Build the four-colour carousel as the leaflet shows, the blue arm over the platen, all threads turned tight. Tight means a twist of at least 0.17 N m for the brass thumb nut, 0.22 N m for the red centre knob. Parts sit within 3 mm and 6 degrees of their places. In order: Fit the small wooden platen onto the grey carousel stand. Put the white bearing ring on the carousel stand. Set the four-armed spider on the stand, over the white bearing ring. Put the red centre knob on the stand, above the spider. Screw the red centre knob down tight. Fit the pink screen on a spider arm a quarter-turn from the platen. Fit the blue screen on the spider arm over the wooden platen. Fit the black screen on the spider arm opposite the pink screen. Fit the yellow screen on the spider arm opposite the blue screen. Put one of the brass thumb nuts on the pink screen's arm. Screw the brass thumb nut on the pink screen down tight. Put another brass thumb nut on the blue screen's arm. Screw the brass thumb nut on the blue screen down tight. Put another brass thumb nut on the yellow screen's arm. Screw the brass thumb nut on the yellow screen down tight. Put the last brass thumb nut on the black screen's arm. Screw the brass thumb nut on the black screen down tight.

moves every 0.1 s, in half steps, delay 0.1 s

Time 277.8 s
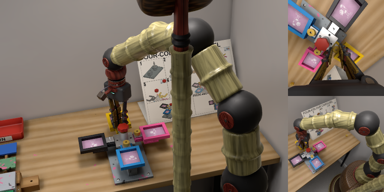C533 R463738573500600499422500563022e525619503

R503496497499520499500
R503496497500526500500
R503496497500528500500
R504498496500528500500
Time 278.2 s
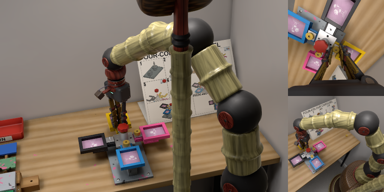C533 R463738573500600499433501574023e524619503

R506498497500518500500
hold
hold
R503496497500500500500
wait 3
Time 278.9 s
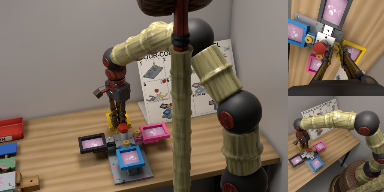C533 R463738573500600499440500580023e525619503

hold
R503496497500506500500
R503496497500512500500
R503496497500514500500
R504496499500512500500
hold
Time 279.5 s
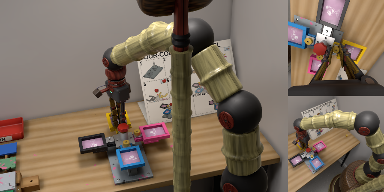C533 R463738573500600499446500584023e525619503

hold
R503496497500502500510
R503496497500502500509
hold
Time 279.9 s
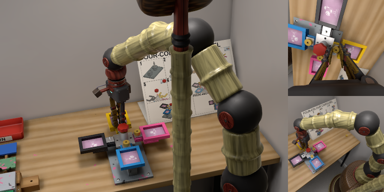C533 R463738573500600499448500586023e525619503

hold
hold
hold
hold
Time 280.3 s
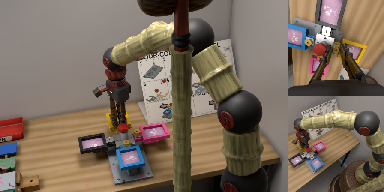C533 R463738573500600499449501586031e525619503

hold
R501486499
R501472499
R503448497
R506428497
R516412498
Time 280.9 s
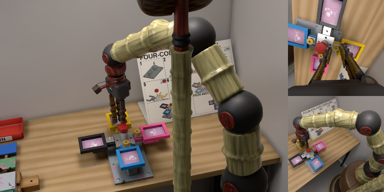C533 R463733573500600499448500586032e526618501

R528410500501500501500
R551424502506498503500
R571442502510498507509
R591468502517498511500
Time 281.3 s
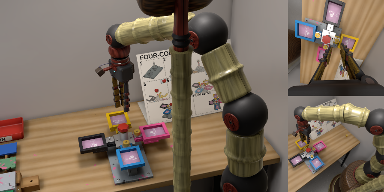C533 R469715573498600502448498585032e534612494

R599486505526498514500
R602500505530498513500
R602510505530498510500
R603520506525500505500
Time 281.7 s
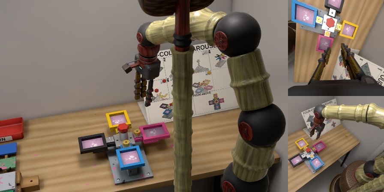C533 R489711575488597519448478582041e550607478

R606526506521500501500
R609532506514500494500
R609534506507500490500
R608538505503500489500
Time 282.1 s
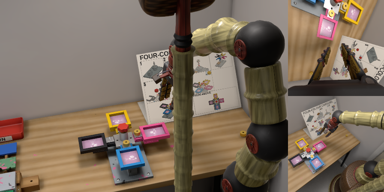C533 R512717576485593534448464578041e558608465

R608540505501500487500
R606542503498500487500
R606544503494500486500
R605544502486500486500
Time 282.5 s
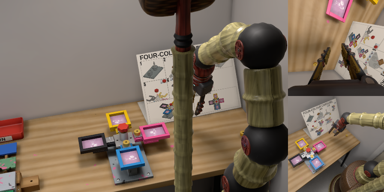C533 R535726577492594534445467577041e558608465

R602546502477500489500
R600546503473500490500
R599548502469500492500
R598548501470498496500
